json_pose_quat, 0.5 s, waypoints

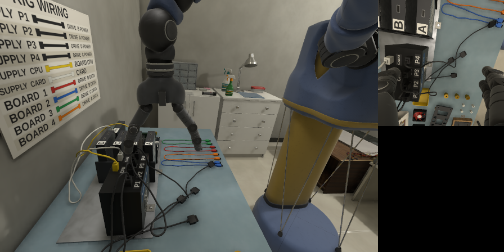R 393 -926 999, 0 5 -100, -12 99 5, 152, tips 0 -92 176, 15 91 178, -15 90 178. Base. Camera 787 -902 1231, -91 9 -41, 7 100 7
{"arm": {"position": [0.393, -0.926, 0.999], "rotation": [0.001, 0.061, -0.998, -0.027], "gripper": 0.152, "thumb": [0.000, -0.092, 0.176], "index": [0.015, 0.091, 0.178], "middle": [-0.015, 0.090, 0.178]}, "base": [0.000, 0.000, 0.000]}

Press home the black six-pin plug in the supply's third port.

{"arm": {"position": [0.395, -0.921, 0.982], "rotation": [-0.001, 0.061, -0.998, -0.024], "thumb": [0.000, -0.091, 0.177]}}
